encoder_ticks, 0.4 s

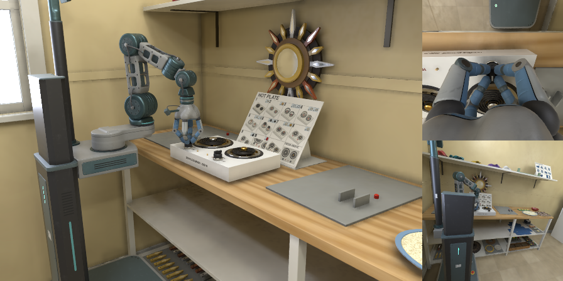R joints -1 62 -12 138 0 54 -105, 341 -199 101, 0 0 -100, 71 70 0, 17, tips 0 -19 154, 17 0 154, 0 17 154, -19 0 154. Torso joints 588. Base. Camera -496 -1543 505, 56 79 -25, 81 -58 -2
2034,2753,1913,3620,2045,2659,852,17,0,-19,154,17,0,154,0,17,154,-19,0,154,588,0,0,2048

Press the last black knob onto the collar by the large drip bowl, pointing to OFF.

2032,2754,1912,3625,2048,2653,851,26,0,-23,154,22,0,154,0,21,154,-23,0,154,589,0,0,2048
